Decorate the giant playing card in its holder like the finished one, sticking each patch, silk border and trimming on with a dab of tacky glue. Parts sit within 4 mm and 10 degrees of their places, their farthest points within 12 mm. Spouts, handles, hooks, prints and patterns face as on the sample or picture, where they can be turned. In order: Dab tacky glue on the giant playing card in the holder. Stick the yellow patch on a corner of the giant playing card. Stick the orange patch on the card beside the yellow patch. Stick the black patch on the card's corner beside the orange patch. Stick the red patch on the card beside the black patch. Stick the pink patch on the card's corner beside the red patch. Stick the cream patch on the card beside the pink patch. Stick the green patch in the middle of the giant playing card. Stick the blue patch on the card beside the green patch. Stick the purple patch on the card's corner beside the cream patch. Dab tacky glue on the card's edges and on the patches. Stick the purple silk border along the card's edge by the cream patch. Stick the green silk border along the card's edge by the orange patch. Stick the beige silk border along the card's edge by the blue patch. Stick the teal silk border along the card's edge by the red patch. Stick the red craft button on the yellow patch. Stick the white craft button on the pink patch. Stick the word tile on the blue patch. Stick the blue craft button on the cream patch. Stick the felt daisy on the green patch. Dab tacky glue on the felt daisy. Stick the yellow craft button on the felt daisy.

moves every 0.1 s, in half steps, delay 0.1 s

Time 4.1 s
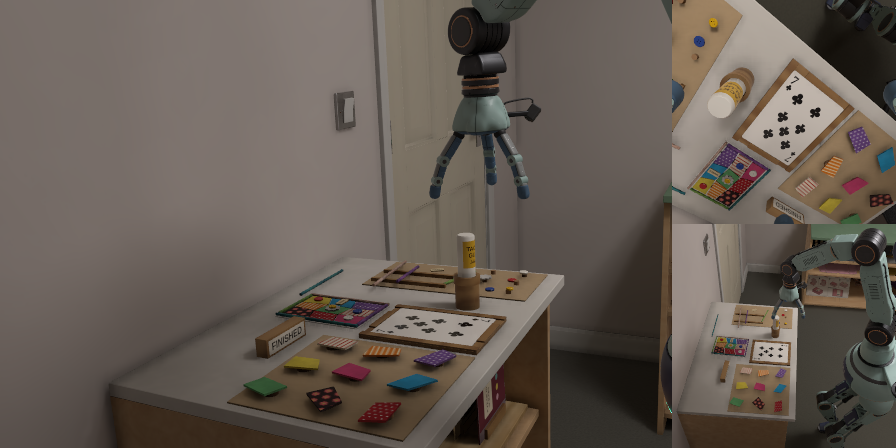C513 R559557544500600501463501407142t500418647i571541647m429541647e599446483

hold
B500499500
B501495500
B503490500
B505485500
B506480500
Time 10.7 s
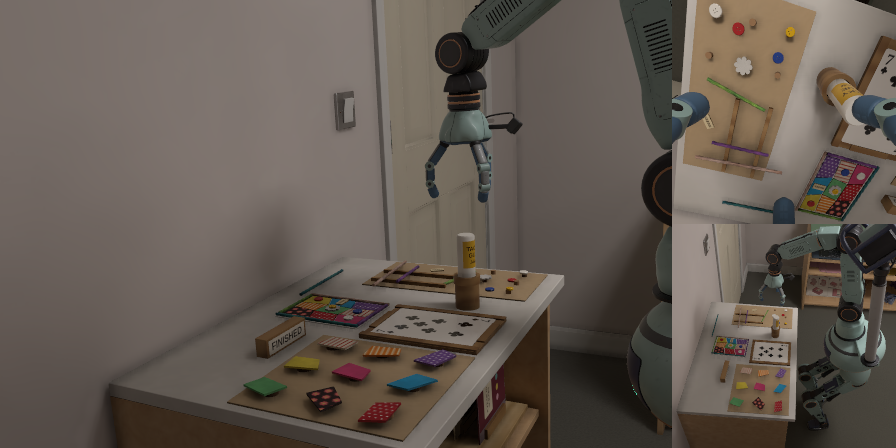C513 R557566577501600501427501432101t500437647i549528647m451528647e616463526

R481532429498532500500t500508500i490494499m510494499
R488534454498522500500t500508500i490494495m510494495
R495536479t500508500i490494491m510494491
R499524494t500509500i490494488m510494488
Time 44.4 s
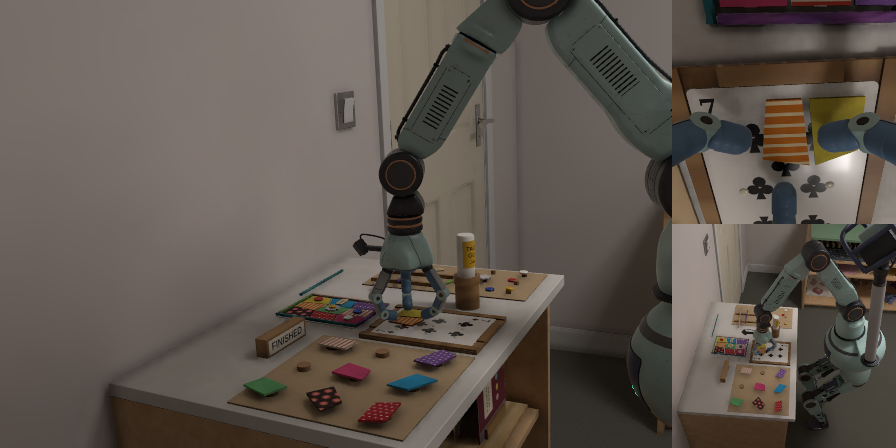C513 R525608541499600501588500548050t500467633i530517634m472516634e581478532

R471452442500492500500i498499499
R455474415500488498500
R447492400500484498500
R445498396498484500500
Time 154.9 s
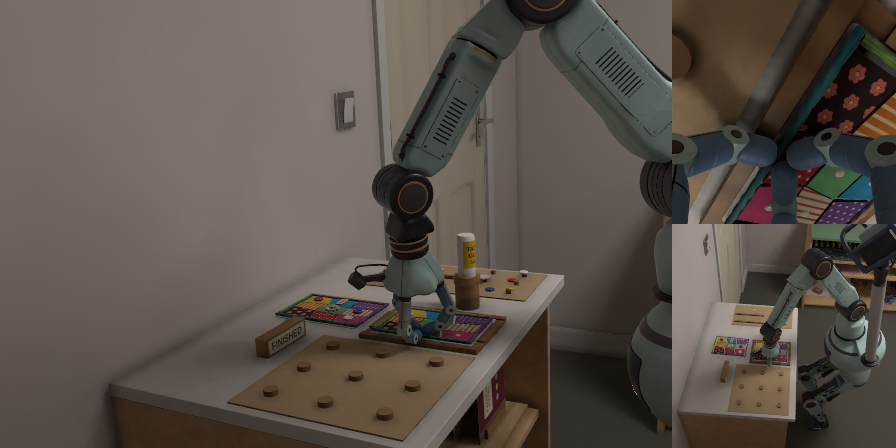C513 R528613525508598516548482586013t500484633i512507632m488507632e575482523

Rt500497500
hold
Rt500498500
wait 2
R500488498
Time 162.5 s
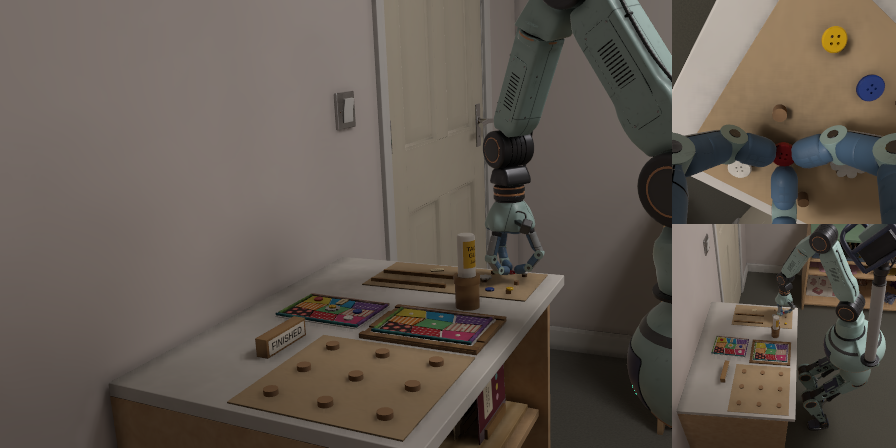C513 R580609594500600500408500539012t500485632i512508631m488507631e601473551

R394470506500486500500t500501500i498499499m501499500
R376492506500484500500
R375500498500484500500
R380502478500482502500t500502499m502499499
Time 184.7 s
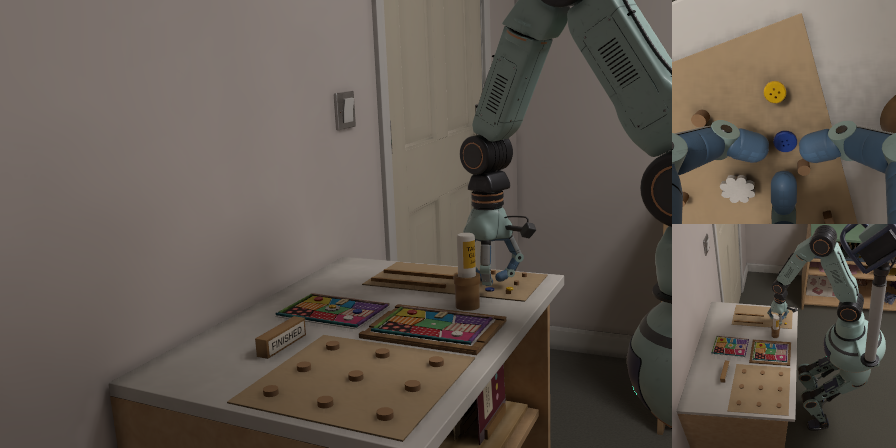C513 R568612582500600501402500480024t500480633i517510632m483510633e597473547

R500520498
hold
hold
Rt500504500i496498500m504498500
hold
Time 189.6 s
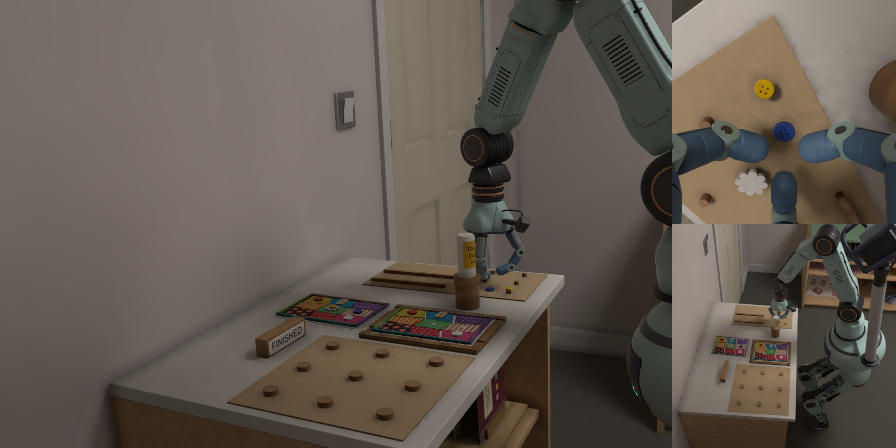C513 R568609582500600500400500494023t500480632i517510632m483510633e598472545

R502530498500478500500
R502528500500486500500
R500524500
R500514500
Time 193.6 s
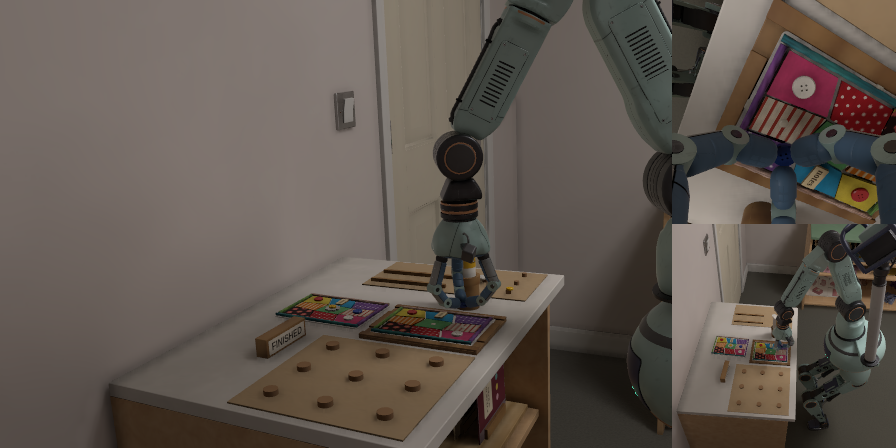C513 R546608531500600500414500551012t500486632i512507632m487507632e593471528

R500536498
R500520500
R500508500
hold
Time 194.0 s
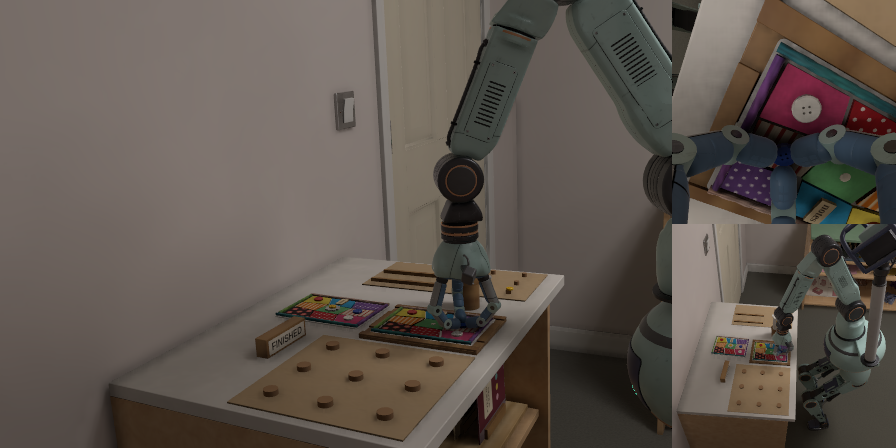C513 R546613531499600500414499551012t500486632i512507632m487507632e589473529

hold
Rt500501500i499499500m501499499
Rt500500501i499500500m501500500
Rt500498500i502501500m498501500
Rt500496500i503502500m497502500
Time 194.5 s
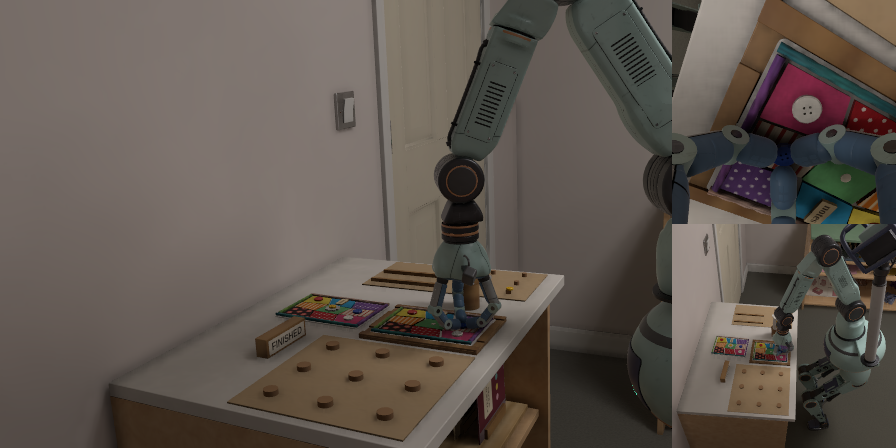C513 R546613531499600500414499551012t500486632i512507632m487507632e589473529

hold
Rt500497500i503502500
Rm499501500
Rm499501500
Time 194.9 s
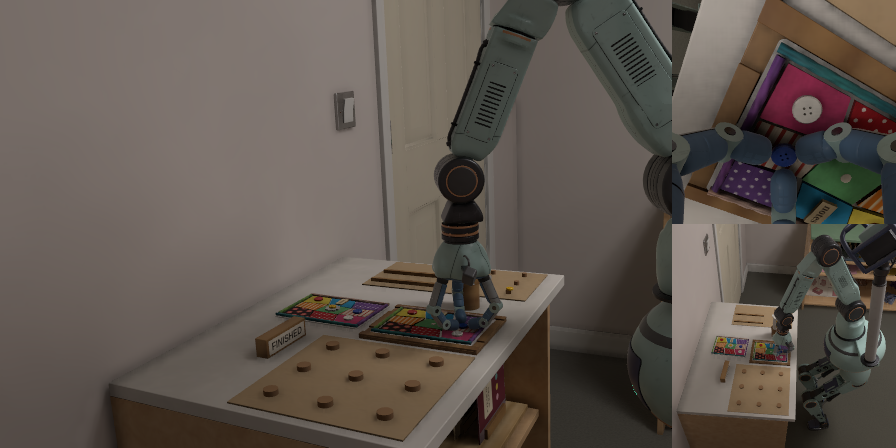C513 R546613531499600500414499551020t500482632i516509632m484509632e589473529

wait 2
R500486500t500494500i505503500m495503500
R500466500t500493500i506503500m494503500
R503438504
R505414511500498500500m497502500
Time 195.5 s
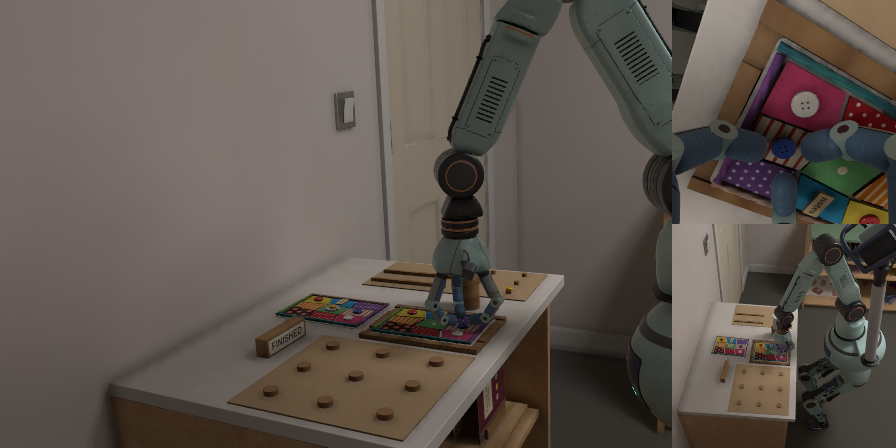C513 R546608531499600500414499551031t500476632i520512632m480512632e595470528

R509396521500494498500
R513388536500488498500
R519396555500486500500
R527410574500484500500
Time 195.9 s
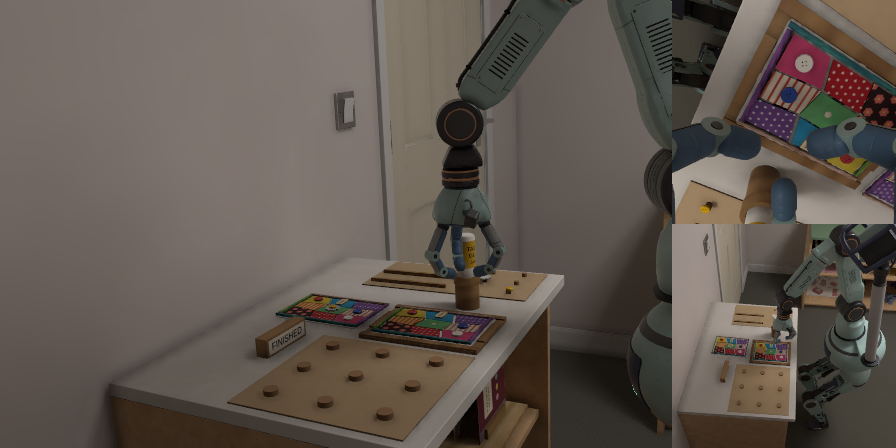C513 R548588535499600500412499547035t500475632i522512632m478513632e610465527

R532440595500484498500
R536470610500484498500
R537492616500486498500
R539508618502486498500
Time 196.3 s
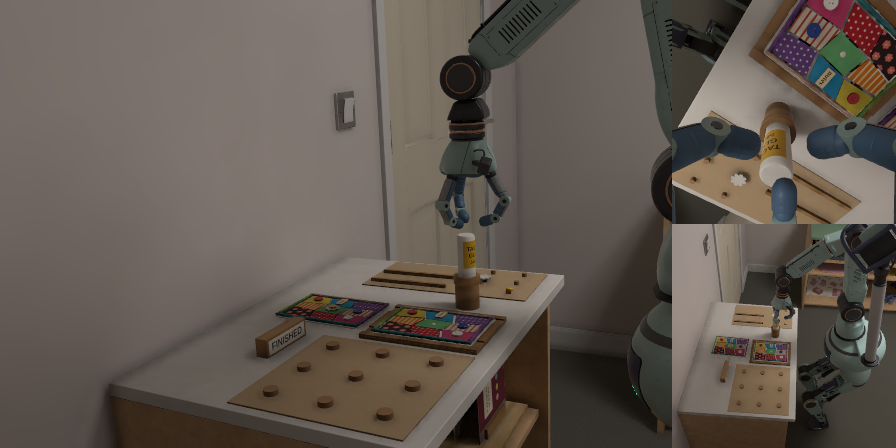C513 R555574558499600499407499536035t500474632i522512632m478513632e619463524

R539532616502486498500
R536554608502486498500
R532576597502484498500
R528590582504486499500
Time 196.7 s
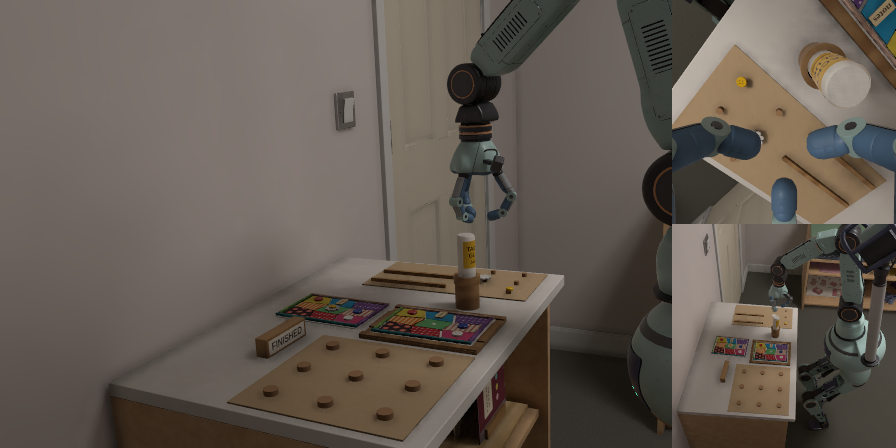C513 R563580579500600499404500527035t500474632i522512632m478513632e612464530

R523592572504488501500
R519586557502490500500
R513572536502492500500
R508556517
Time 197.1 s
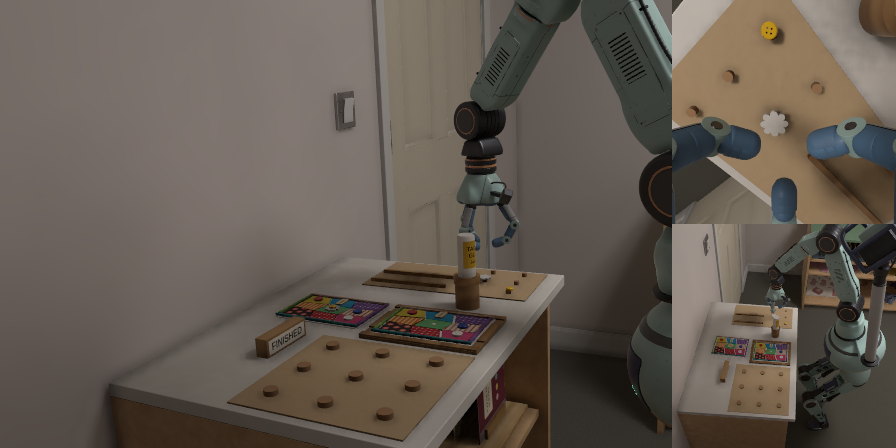C513 R568600595500600500401500517035t500474632i522512632m478513632e600473548

R503530506
hold
hold
hold
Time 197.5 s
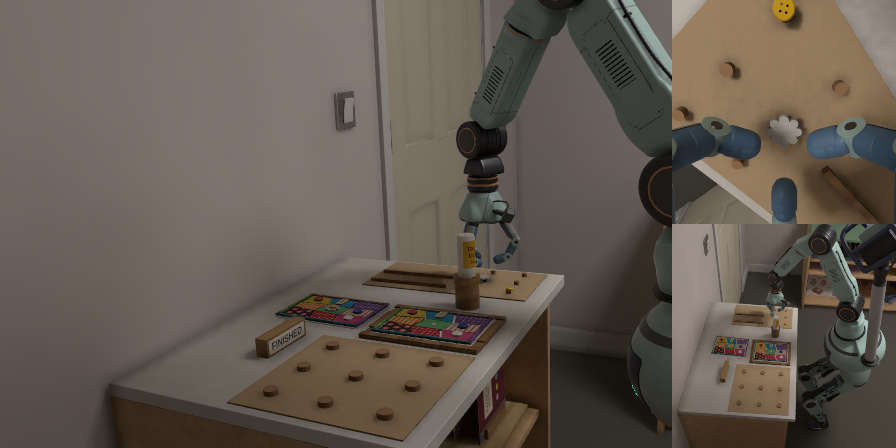C513 R568605596500600500401500516035t500474632i522512632m478513632e598474551

R500518500
R500536498
R500538498
R500530500
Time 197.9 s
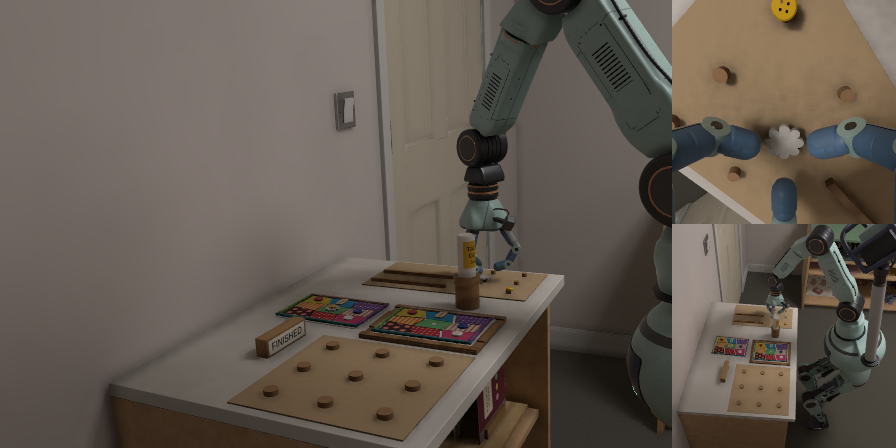C513 R568610596500600500401500516035t500474632i522512632m478513632e596476553

R500518500
hold
hold
hold
Rt500506500i496498500m504497500
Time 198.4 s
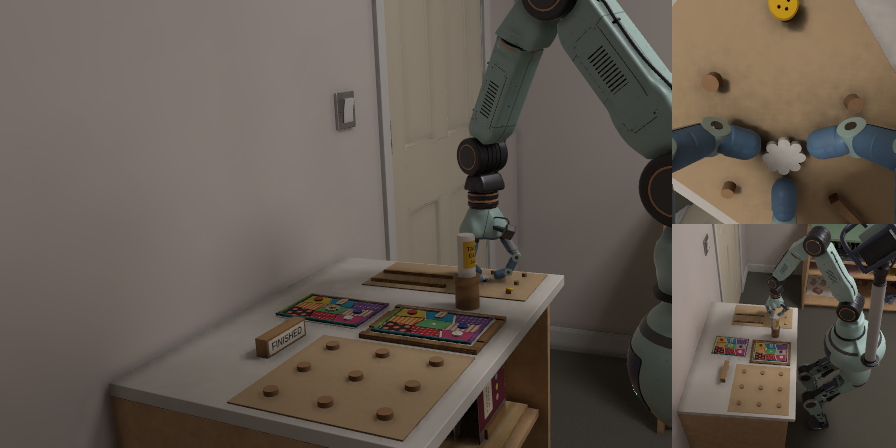C513 R568613596500600501401500516035t500474632i522512632m478513632e594478555

hold
Ri496498500
Rt500503500i496498500m504498500
Ri496498500m504498500
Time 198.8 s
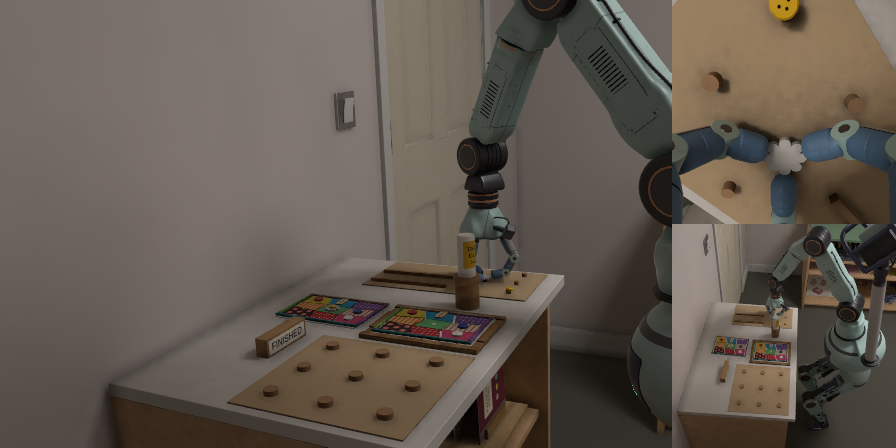C513 R568613596500600501401500516025t500480632i518510632m482510632e594478555

Rt500497500i496498500m504498500
Rt500499500i498499499m502499499
Rt500500499i498499498m502499498
hold
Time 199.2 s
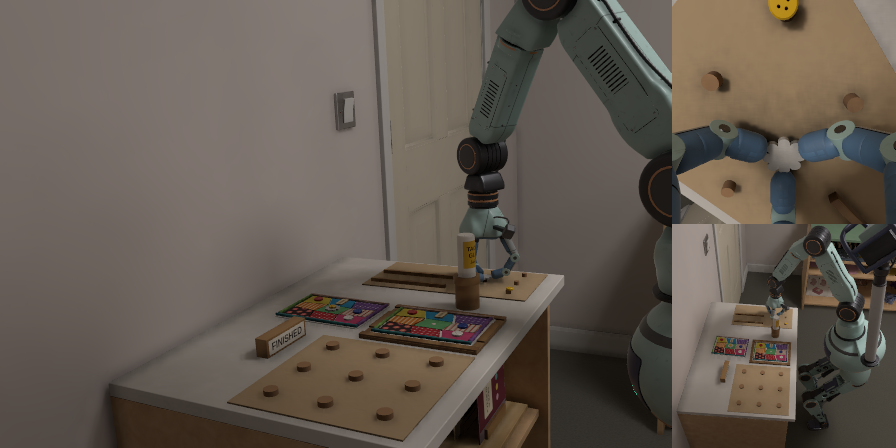C513 R568613596500600501401500516023t500479632i517509632m483509633e595478555

Rt500503499i497499498m503499498
Ri498499499m502499499
Ri498499500
hold
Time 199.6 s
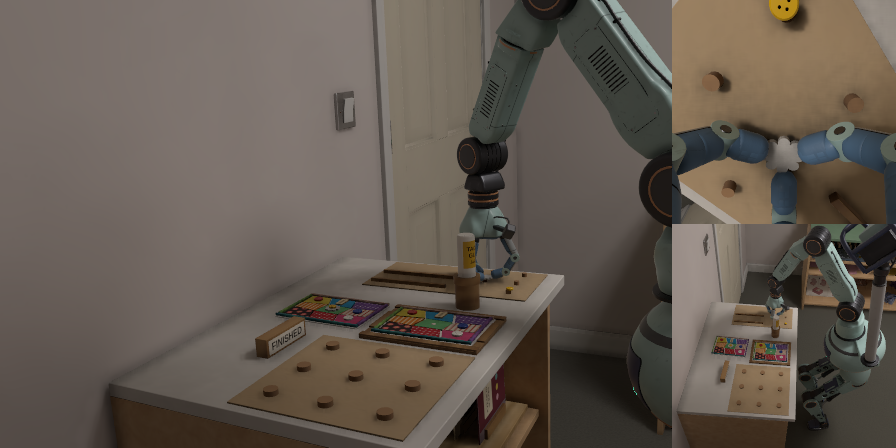C513 R568613596500600501401500516022t500480632i516509632m484510632e595478555

R500494500
R500482500
R499458496
R495430491
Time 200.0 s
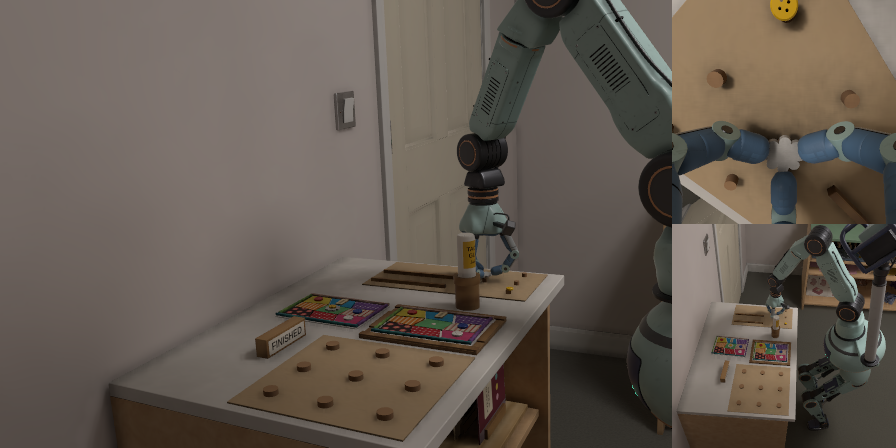C513 R568609596500600501401500516022t500480632i517509633m483509632e597475552

R487410476
R477400459
R467400443
R462404433498502500500
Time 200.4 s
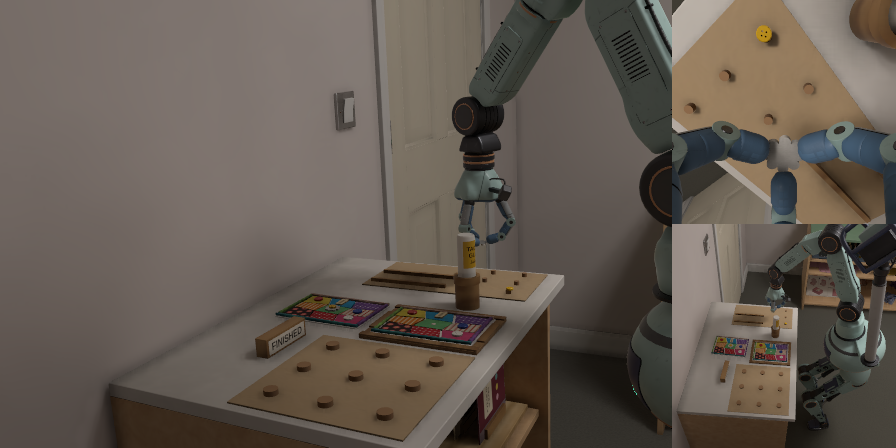C513 R564588588500600501401499516022t500480632i516509633m483509632e606467537

R456420422
R449440411
R442466404
R441492399498502500500
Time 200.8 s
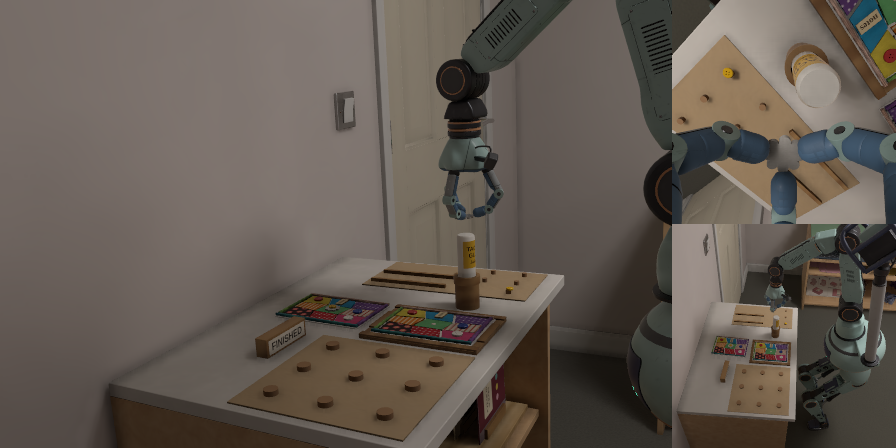C513 R553575569500600501401499517022t500480632i516509633m483509632e614464528

R441522397
R444550406498502500500
R449572415
R455590426498502502500
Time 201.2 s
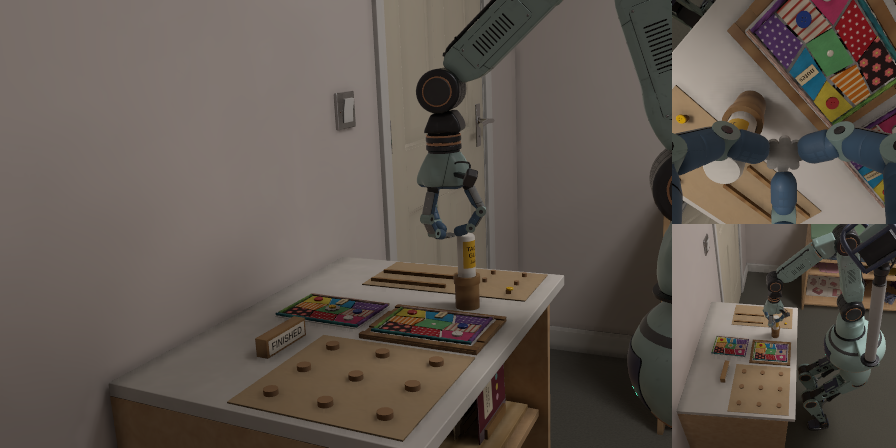C513 R541583549500600501402500518022t500480632i516509633m483509632e607466529

R464600437
R471606448
R478596465
R490578483
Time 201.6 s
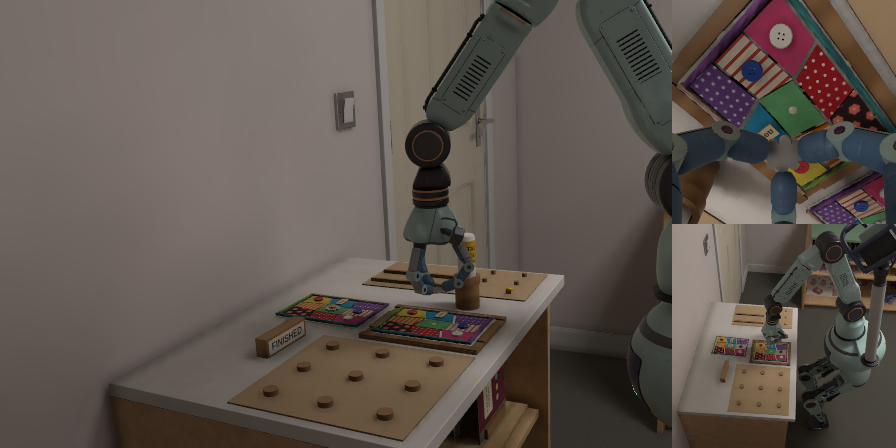C513 R535604538500600501402500519022t500480632i516509633m483509632e589473530

R499556494
R500536498
R500520500500502500500
R500508500
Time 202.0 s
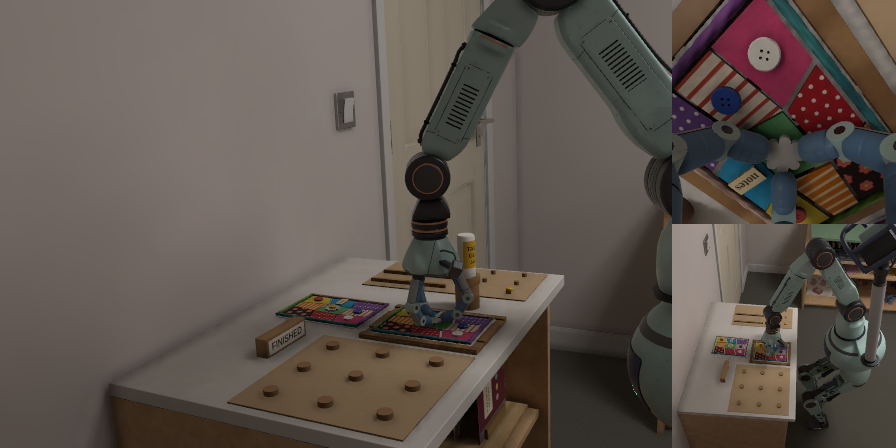C513 R535612537500600500402500519022t500480632i516509633m483509632e584477531

hold
hold
Rm501499500
Rt500501500i499500500
Rt500499500i501501500m499501500
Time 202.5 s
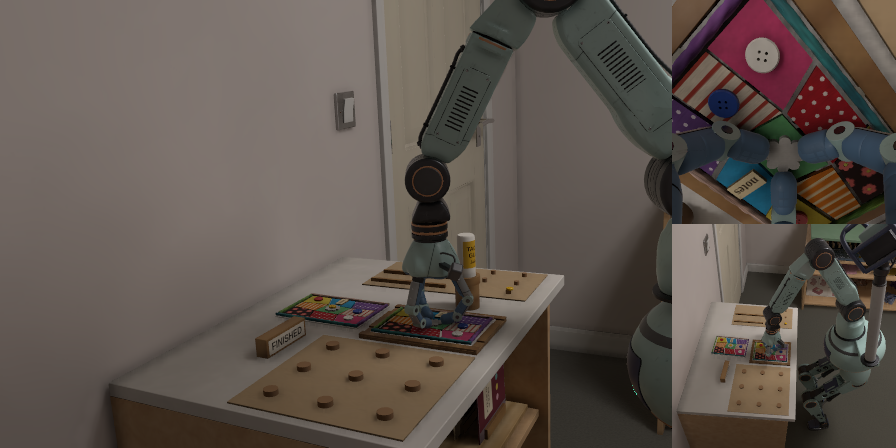C513 R535613537500600500402500520022t500480632i516509633m483509632e583477531

Rt500496500i503502500m497502500
Rt500495500i504502500m496503500
Ri504502500m496502500
hold
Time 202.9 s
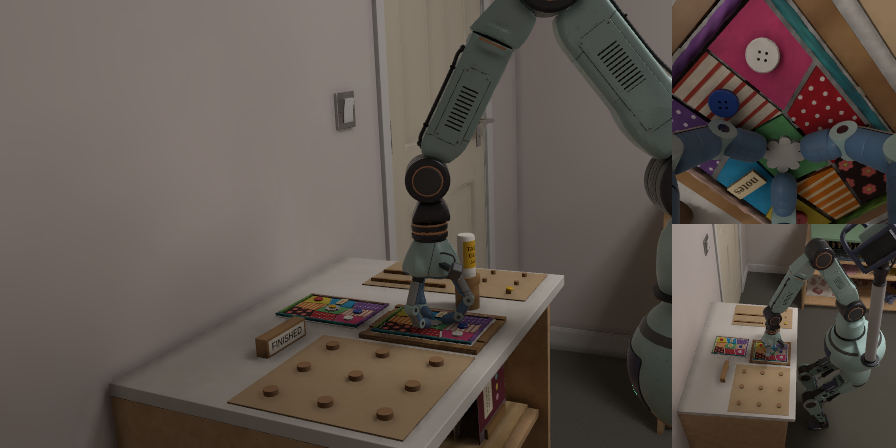C513 R535613537500600500402500520029t500477632i519511633m481511632e583477531

Ri502501500
hold
hold
hold
R500486500t500492502i507504501m493505502
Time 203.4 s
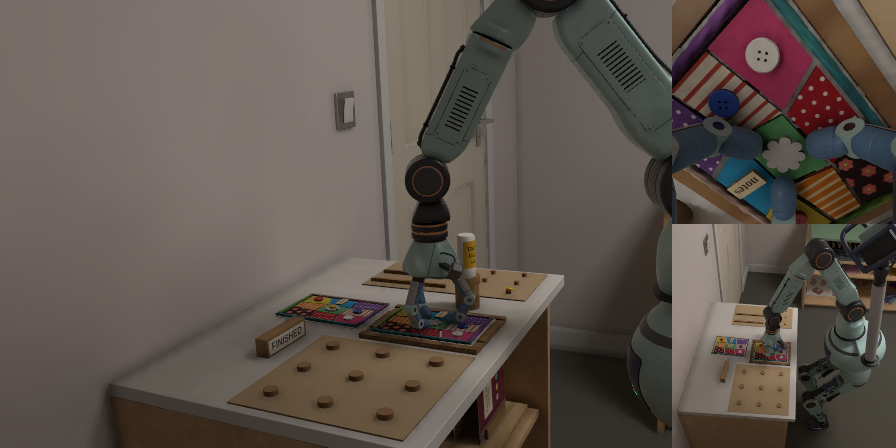C513 R535613537500600500402500520033t500475632i521512633m479512632e583477531

R500468500
R503442504
R509420509
R519408523t500499500
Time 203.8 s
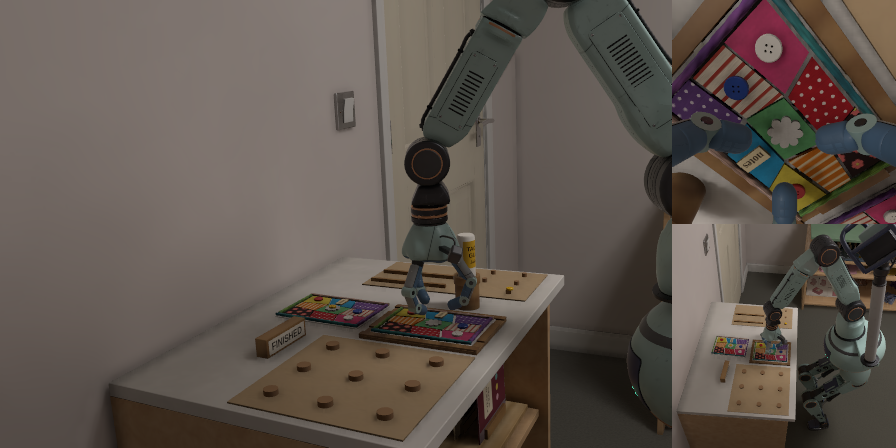C513 R535601538499600500402499520048t500468634i528516634m472517634e592472530

R529408538500498500500m499500500
R539420556
R550434567
R555440576
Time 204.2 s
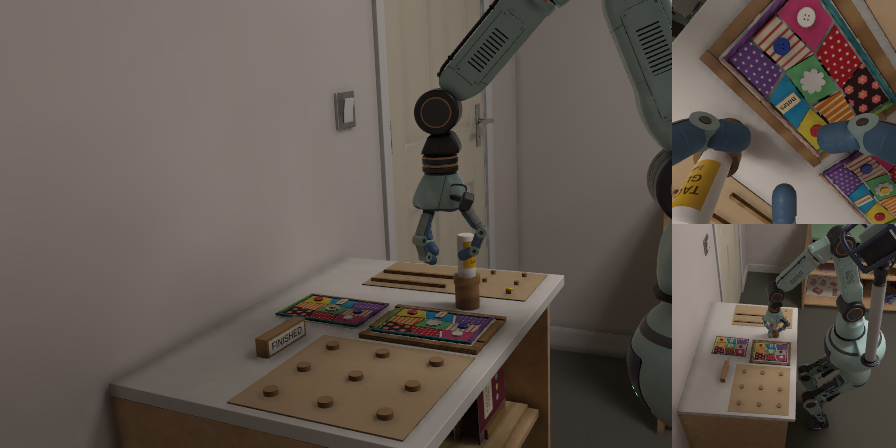C513 R544584549499600500402499519049t500467634i528516634m472517634e609465528

R554446578
R544460562
R531476542
R515488522
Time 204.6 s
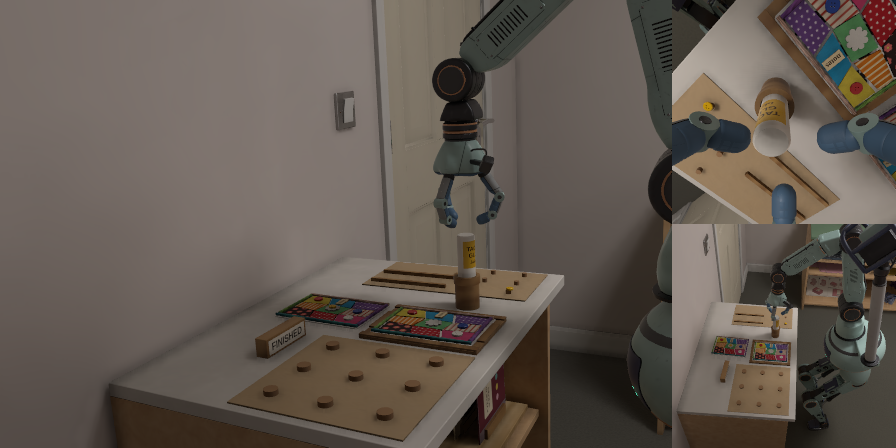C513 R553574563499600500402499519049t500467634i528516634m472517634e617463526

hold
hold
hold
R500520500
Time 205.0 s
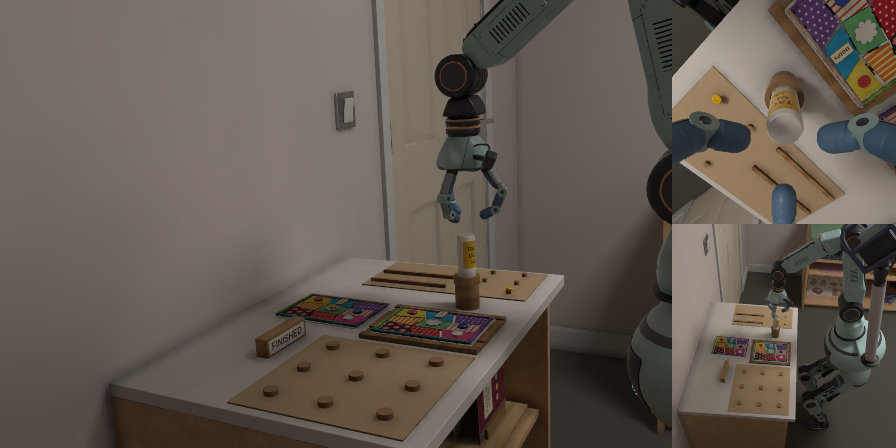C513 R554574563500600501402500519049t500467634i528516634m472517634e617463526

R500540500
R498552500
R498556500
R500554500
